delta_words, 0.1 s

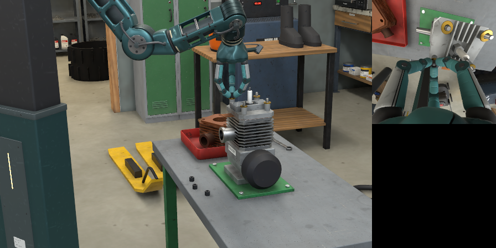R 124 406 1601, 0 100 0, -7 0 -100, 10, tips 0 -13 151, 11 6 151, -12 7 152. Base. Camera 664, -1 30 95, 100 3 0

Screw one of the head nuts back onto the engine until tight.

R right 0 cw 11 close 10t500509497i487493493m514491492 B500500500
